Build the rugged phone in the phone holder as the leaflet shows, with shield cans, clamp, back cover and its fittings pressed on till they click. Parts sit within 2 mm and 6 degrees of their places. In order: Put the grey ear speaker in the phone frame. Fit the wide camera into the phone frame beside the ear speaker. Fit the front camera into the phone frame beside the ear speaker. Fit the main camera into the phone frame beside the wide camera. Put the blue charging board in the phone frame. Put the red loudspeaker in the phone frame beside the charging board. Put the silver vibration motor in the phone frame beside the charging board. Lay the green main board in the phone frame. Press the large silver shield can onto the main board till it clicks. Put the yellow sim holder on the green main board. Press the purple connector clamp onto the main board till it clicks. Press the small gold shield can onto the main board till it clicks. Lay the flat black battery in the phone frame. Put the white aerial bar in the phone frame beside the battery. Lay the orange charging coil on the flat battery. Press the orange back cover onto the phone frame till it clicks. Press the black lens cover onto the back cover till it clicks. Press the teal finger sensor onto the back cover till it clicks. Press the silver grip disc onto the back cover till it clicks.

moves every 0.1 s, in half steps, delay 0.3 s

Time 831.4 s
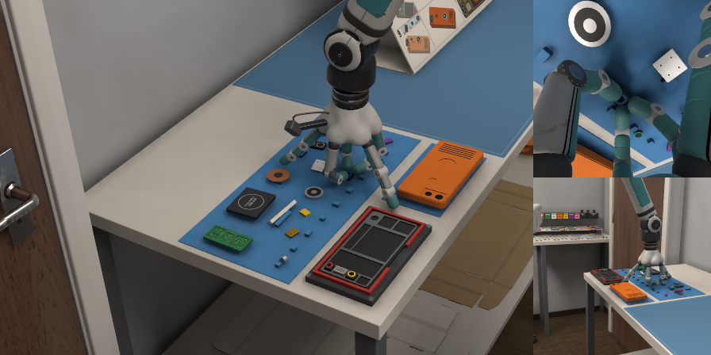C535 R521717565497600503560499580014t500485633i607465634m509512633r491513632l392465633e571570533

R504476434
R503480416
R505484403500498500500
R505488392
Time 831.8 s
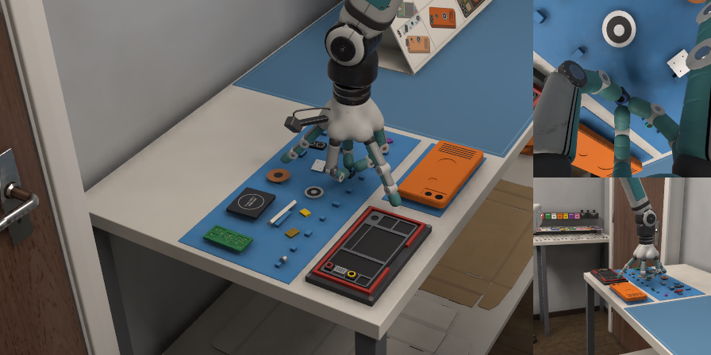C535 R521712557497600503559499581014t500485633i605466636m508512633r491513632l392465633e572565528

R504490385
R505494383498498499500
R506496384
R506500391499498502500
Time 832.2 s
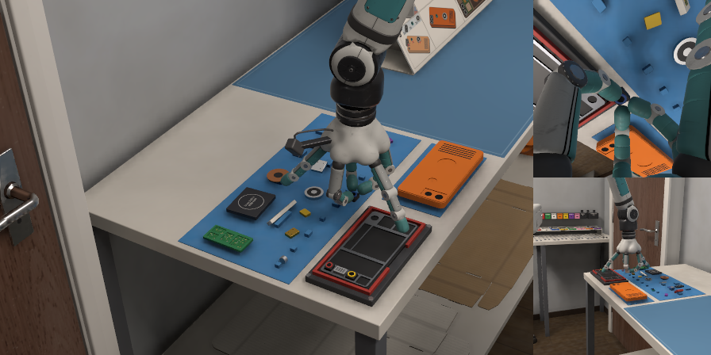C535 R521709535497600504558499581014t500485633i605466636m508512633r491513632l392465633e571558517

R504502399499498502500
R506506410498498499500
R504508425
R504512447
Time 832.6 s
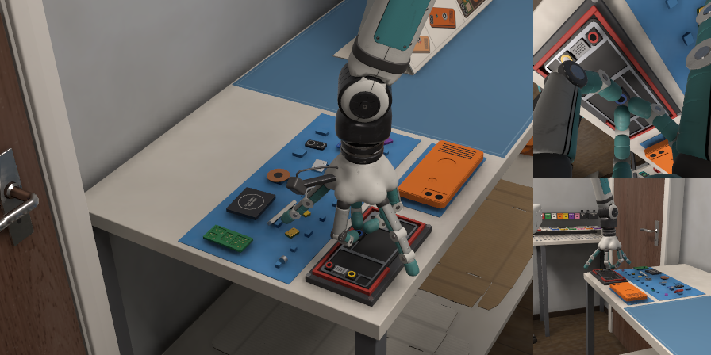C535 R522709510497600504557499582014t500485633i605466636m508512633r491513632l392465633e570555502

R503512469
R502506486
hold
hold
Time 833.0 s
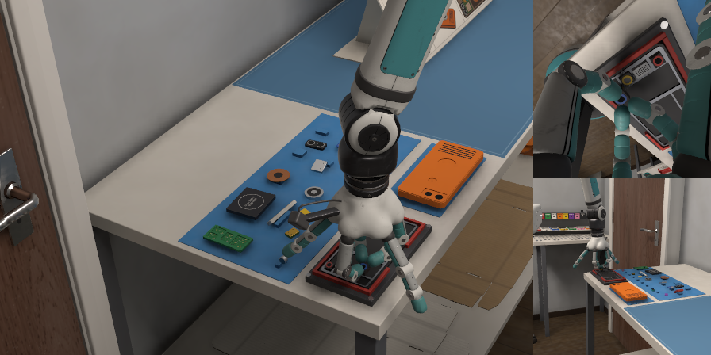C535 R522711495497600504556499583014t500485633i605466636m508512633r491513632l392465633e568556492

hold
R503506499491498505500
R502512501485498509500
R504512506
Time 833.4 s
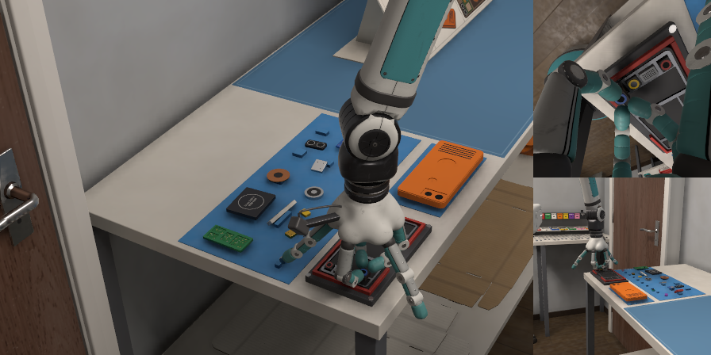C535 R522712494497600503556499583014t500485633i605466636m508512633r491513632l392465633e567557491

R507508503497500503500
R506504501
hold
hold
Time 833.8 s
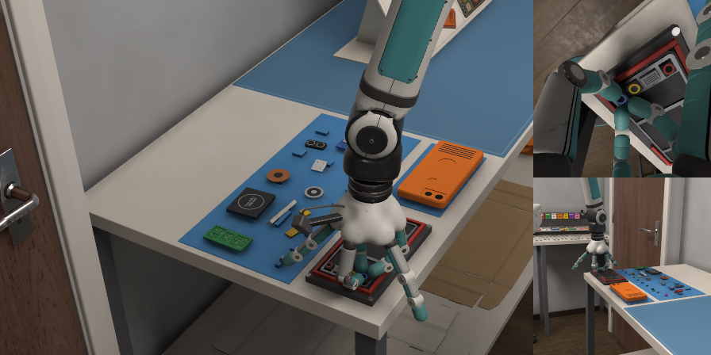C535 R522715494493600497555507583014t500485633i605466636m508512633r491513633l392465633e566558494

hold
hold
hold
hold
hold
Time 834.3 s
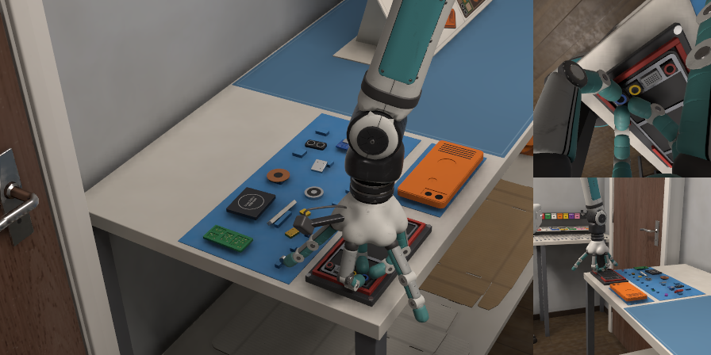C535 R522715494493600496555507583014t500485633i605466636m508512633r491513633l392465633e566558494

hold
Rt500502498m500499499r500499500l501500501
Rt500501499i502499498m500499500
Rt500500501i501500500m500500501r500500499l500500499
Rt500499500m500501500r500501500l500500499
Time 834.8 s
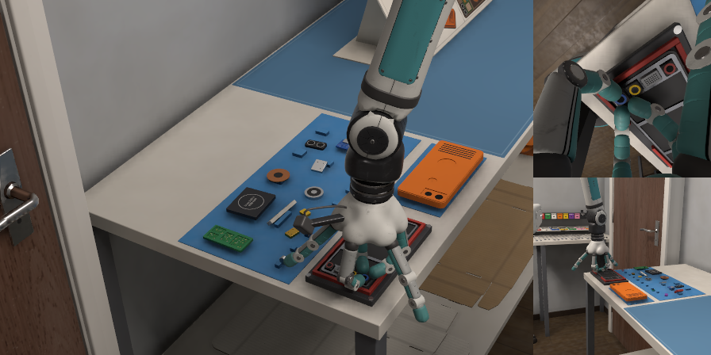C535 R522715494493600496555507583014t500485633i605466636m508512633r491513633l392465633e566558494

Rm501501500r499501500l499500499
Rt500498500i500499500m501502500r499502500
Rt500497500i498500501m502502500r498502500
Ri499500501
hold
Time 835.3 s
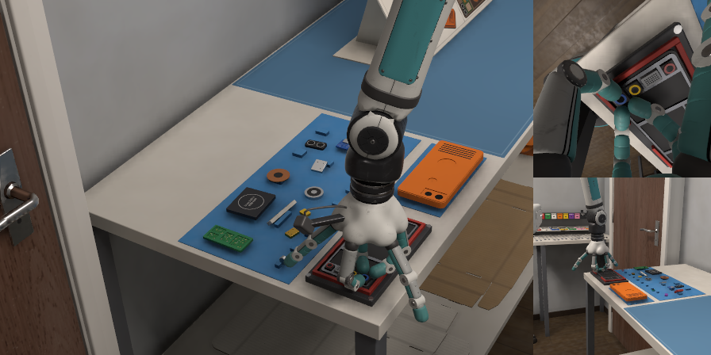C535 R522715494493600496555507583015t500485633i605466636m509512633r490513632l393466633e566558494

R503494499i499501501
R503488499i501500500
R502484501i504499497m500501500r501500500l498499499
R502484501i506498495l497499498
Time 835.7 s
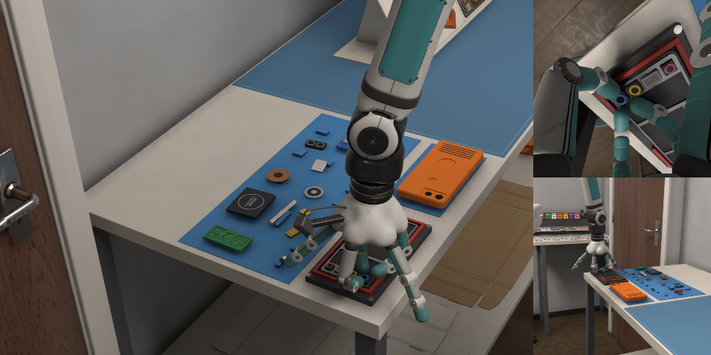C535 R522715494493600496555507583020t500482633i605466636m510514633r489515632l392465633e566558494

R504488502l497499497
Ri504498496l498499498
Ri504499496l497499497
Ri503499497
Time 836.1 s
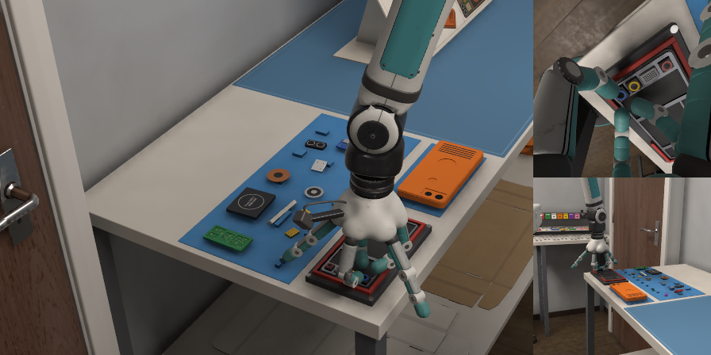C535 R522712494493600496555507583020t500482633i607465634m510515633r489515632l389465631e568556494

Rt500501500m500499500l498499498
R494494504503500499500t500501499m499498499r500499500
R482490510503500497500t500503498i501499499m498497498r501498499l500499500
R470490517502500495500t500501500i504499496m500499500r501499500l499499498
R461494524503500493500i503499497
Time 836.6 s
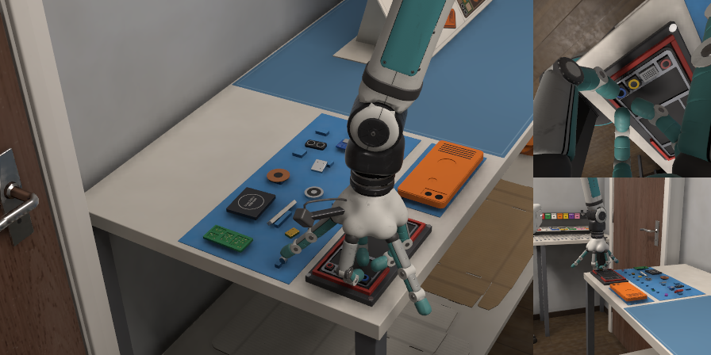C535 R522712494493600496555507583020t500482633i610464632m510515633r489515632l389464631e568556494

R460498526503500493500t500499501
R467500520505500494500i503499497
R482500511l499500500
hold
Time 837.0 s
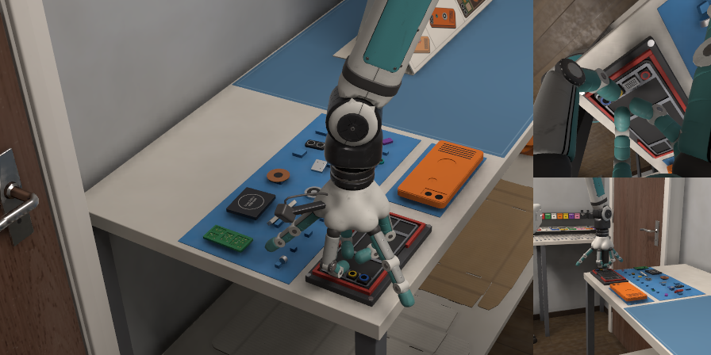C535 R516711498497600499556503583017t500484632i611464631m510513632r490514632l389463630e566558496

hold
hold
R504498502m500501500
R503494512t500496500m502504500r498503500
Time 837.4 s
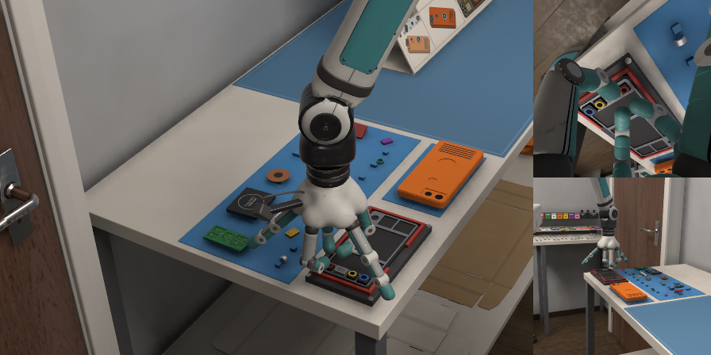C535 R511711501500600501556499583017t500483633i612464630m510513633r490514632l386463628e564561496

R505490527t500493500m504506500r496505500
R507490547
R510492566t500497500
R511492586
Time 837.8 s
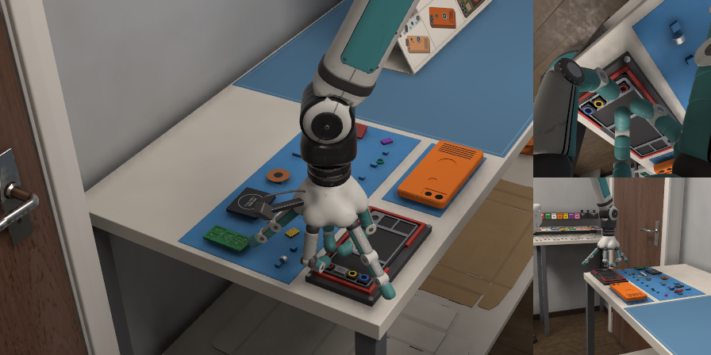C535 R511711502500600501556499583019t500482633i612464630m510514633r490514632l387463629e564561497

R514492601
R517494613
R517498622500498500500
R516498628
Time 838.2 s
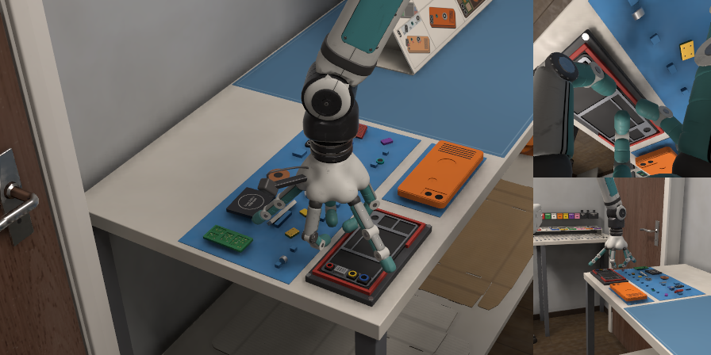C535 R513709516500600500556500583031t500477633i612464630m514519633r486519632l387463629e566560505

R518500629
R517502626501500498500
R516502624
R515504617
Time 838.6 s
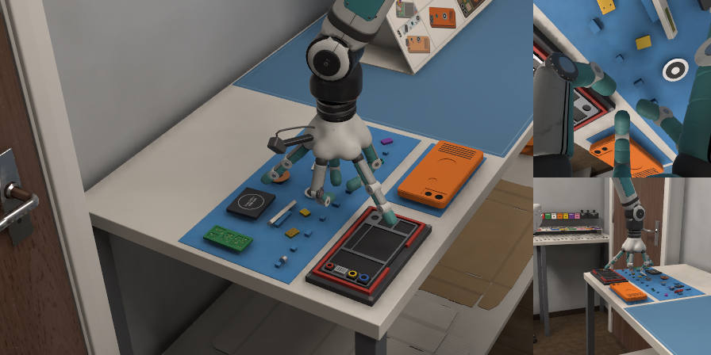C535 R516709543500600500555500584031t500476633i612464630m514519633r486519632l387463629e570562520

R514506605
R514508590
R512510576
R509512552
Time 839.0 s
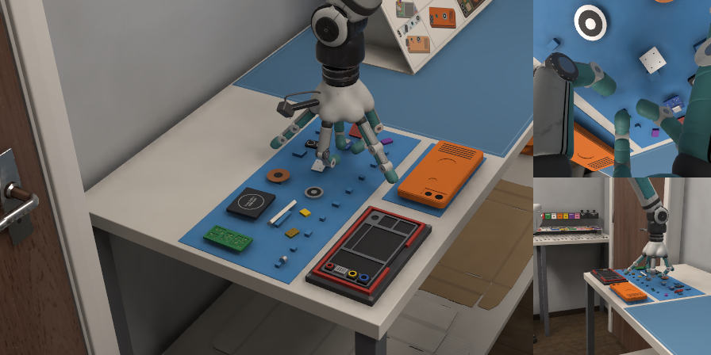C535 R519710570501600499555500584031t500476633i612464630m514519633r486519632l387463629e573568534

R506512531
R504506515
hold
hold
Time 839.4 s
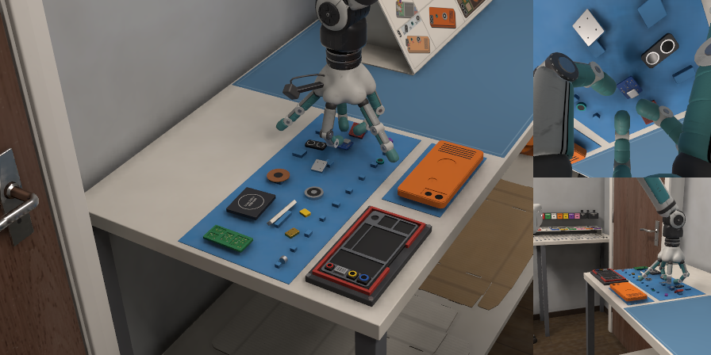C535 R522712587501600500555500584031t500476633i612464630m514519633r486519632l387463629e575575542

hold
hold
R500504500499498502500
R499508497
R501512498
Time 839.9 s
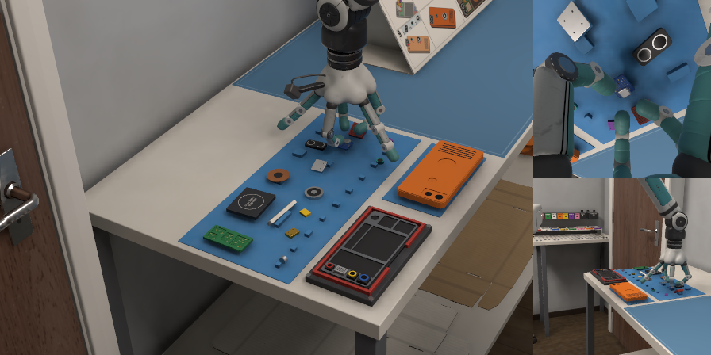C535 R522713589501600500555500584031t500476633i612464630m514519633r486519632l387463629e575576543

R502512501
R502510501
R503506499
R503502499500500500500
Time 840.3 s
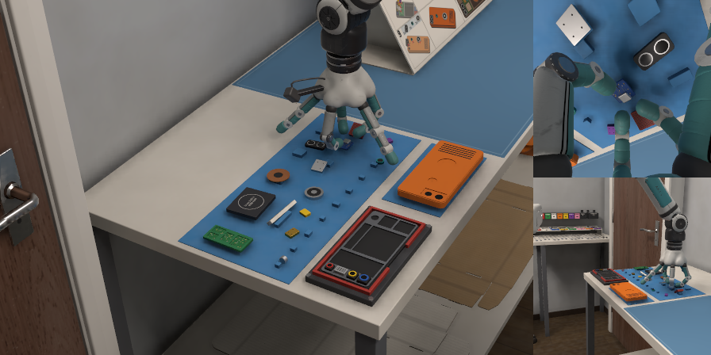C535 R521715588500600500554500584031t500476633i612464630m514519633r486519632l387463629e575578544

hold
hold
Rt500502500i501500499m499498500r501499500
Rt500505500m497496500r503496500
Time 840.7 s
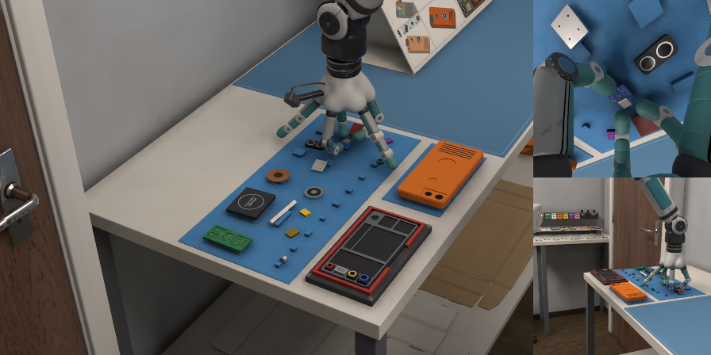C535 R522717588500600500554500584031t500476633i612464630m514519633r486519632l387463629e574579544

Rt500505500m497496500
Rt500505500m497496500r503496500
Rt500501499m499499499r500499499
Ri501500499l501501501
Ri500499500l502501502
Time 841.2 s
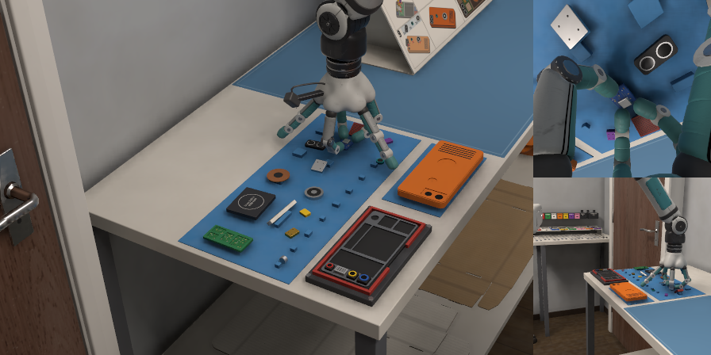C535 R521717588500600500554500584025t500480633i611464631m512517634r488517633l387463629e574579544

R502492501i499500500r501499499l502501502
R503484497l502501502
R506480487
R509478471i498501502l501500501
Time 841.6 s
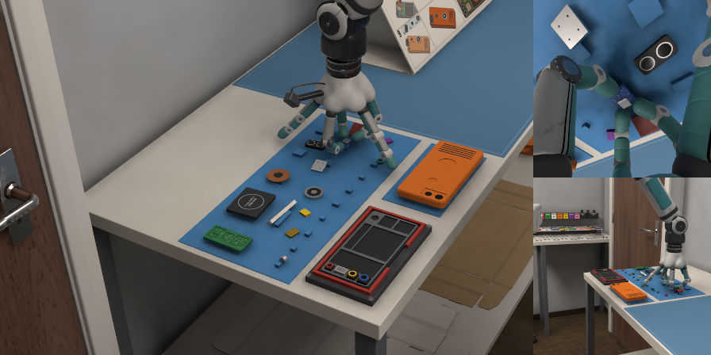C535 R521717588500600500554500584025t500480633i610464632m512517633r488517633l388464631e574579544

R514480449
R519482429
R523486411
R525488397498500499500
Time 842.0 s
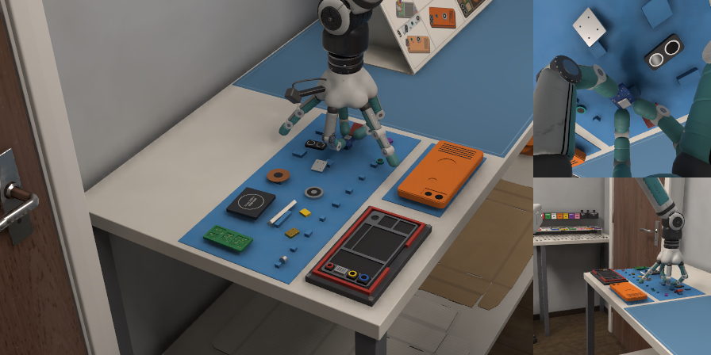C535 R522713584500600500554500584025t500480633i609465633m512517633r488517633l390465632e575575542

R528492390
R530494386
R529498388500502500500
R527500393
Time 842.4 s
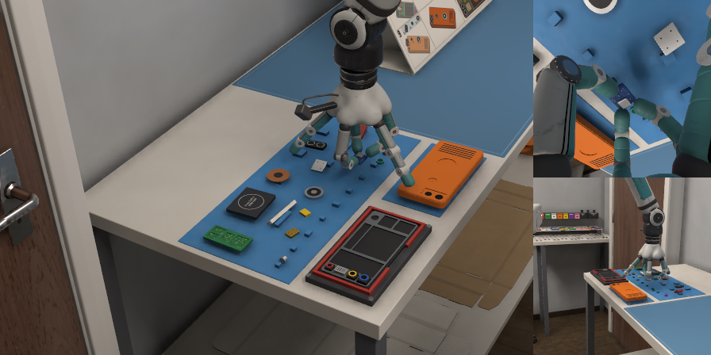C535 R527711563500600500554500584025t500480633i607465634m512517633r488517633l390464632e575565533

R523502407
R520504423
R517508444
R512508464
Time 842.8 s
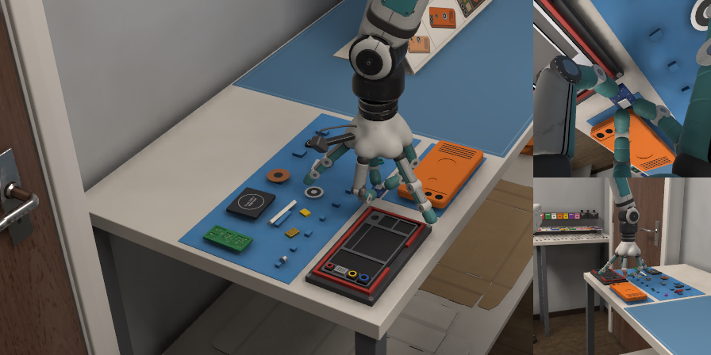C535 R532711539500600500555500584025t500480633i607465634m512517633r488517633l390464632e574557521

R506504483
hold
hold
hold
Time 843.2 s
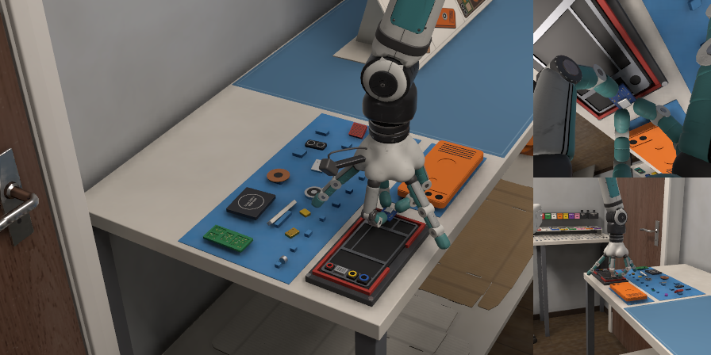C535 R534712528500600500555500584025t500480633i607465634m512517633r488517633l390464632e572556515

R502508501498498499500
R502514501500494500500
R504512502
R504506500
hold
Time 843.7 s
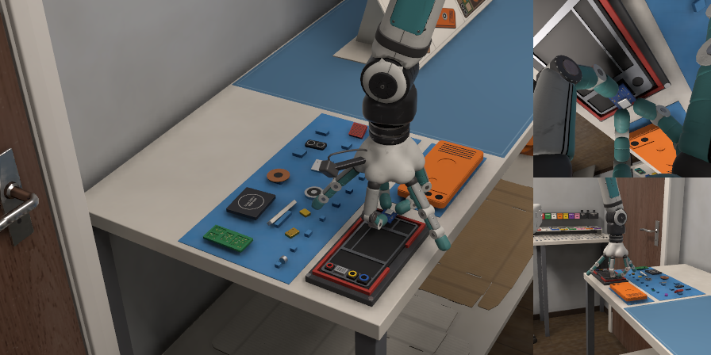C535 R534713528501600499554500584025t500480633i607465634m512517633r488517633l390464632e572557515

hold
hold
Rt500501499m500499500r501500500
Rt500499500m500499500r501500500
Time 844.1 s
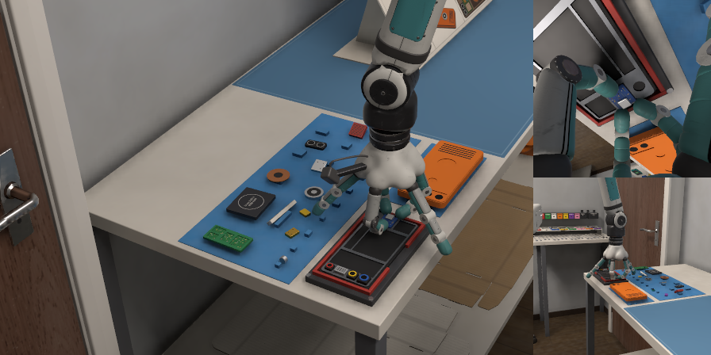C535 R535715528501600500553500585025t500480633i607465634m512517633r488517633l390464632e571558515

Rm500501500r500501500
Rt500499500m501501500r499501500
Rt500499500m501502500
Rt500498500r498502500
Rt500498500m502503500r498502500
hold
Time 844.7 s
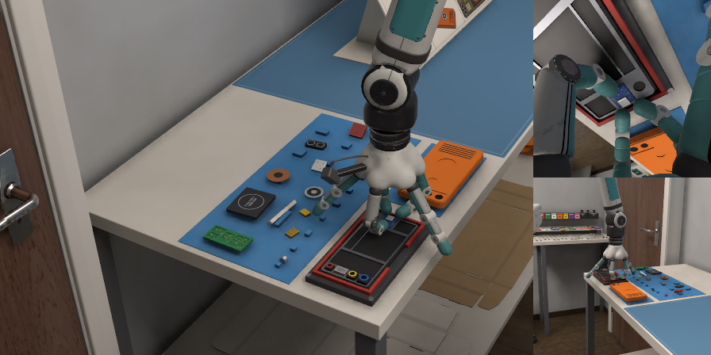C535 R535715528501600500553500585027t500478633i607465634m513517632r488517632l390464632e570558515

R502496501m502503501
R502490501m500501501
R502484501i502499499l499500499
R504484500i504499497m499499500l498499498
R504488500i504499496
Ri503499497l497499497
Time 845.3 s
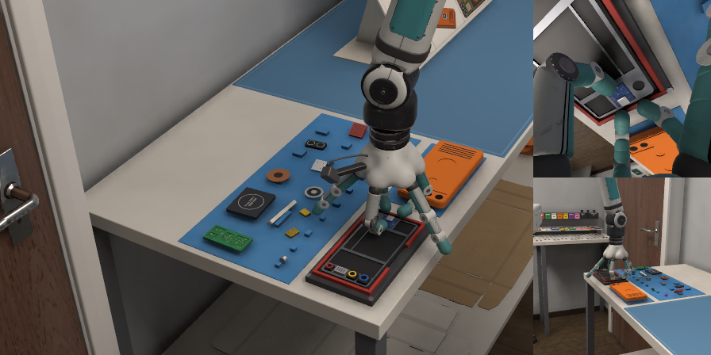C535 R535715528501600500553500585032t500477633i607465634m515520633r486519632l390464632e571558515

Ri503499497
Ri502499498l497499497
Ri504499496
R503496503500496500500t500499500m501500500
